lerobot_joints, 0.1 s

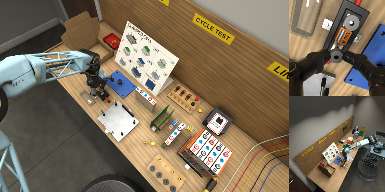R joints 27 48 -29 91 29 49 1, 567 -528 862, 0 1 -100, 37 -93 -1, 19, tips 0 -23 175, 30 94 176, 0 19 178, -30 94 176. Torso joints 469. Base. Camera 71 -358 1712, 29 -35 -89, -71 -70 4
{"j1.pos": 26.7, "j2.pos": 47.9, "j3.pos": -29.1, "j4.pos": 91.1, "j5.pos": 28.8, "j6.pos": 49.1, "j7.pos": 1.4, "grip.pos": 13, "thumb_x.pos": 0.0, "thumb_y.pos": -23.2, "thumb_z.pos": 175.2, "index_x.pos": 30.3, "index_y.pos": 94.5, "index_z.pos": 176.2, "middle_x.pos": 0.0, "middle_y.pos": 19.2, "middle_z.pos": 177.6, "ring_x.pos": -30.3, "ring_y.pos": 94.3, "ring_z.pos": 176.2, "t1.pos": 468.8, "forward.pos": 0.0, "left.pos": 0.0, "turn_left.pos": 0.0}

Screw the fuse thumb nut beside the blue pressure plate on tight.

{"j1.pos": 26.9, "j2.pos": 48.3, "j3.pos": -28.9, "j4.pos": 91.2, "j5.pos": 29.0, "j6.pos": 48.7, "j7.pos": 1.2, "grip.pos": 3, "thumb_x.pos": 0.0, "thumb_y.pos": -9.9, "thumb_z.pos": 170.6, "index_x.pos": 30.3, "index_y.pos": 94.4, "index_z.pos": 176.2, "middle_x.pos": 0.0, "middle_y.pos": -0.8, "middle_z.pos": 168.8, "ring_x.pos": -30.3, "ring_y.pos": 94.2, "ring_z.pos": 176.3, "t1.pos": 468.8, "forward.pos": 0.1, "left.pos": 0.0, "turn_left.pos": 0.0}
